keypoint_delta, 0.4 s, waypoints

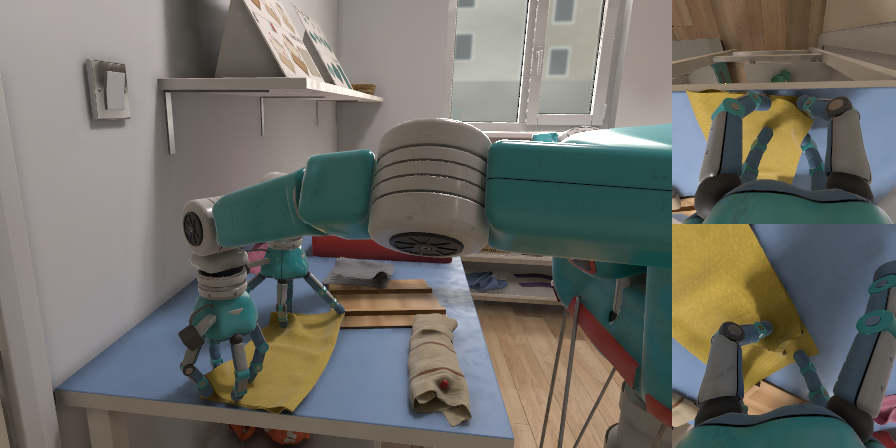R -87 353 754, -1 100 -1, 3 1 100, 38, tips 0 -26 123, 96 0 108, 0 26 123, -95 0 109. L -142 352 549, 0 100 0, -82 0 -57, 42, tips 0 28 123, 27 0 123, 0 -28 123, -28 0 123. Base. Camera 371, 0 24 97, 100 0 0

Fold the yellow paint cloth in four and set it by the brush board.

R500501501498499496502499504t500499500i499500501m500502500r498500499 L498500501490500493510500507t500507500i507500500m500493500r493500500 B500500500
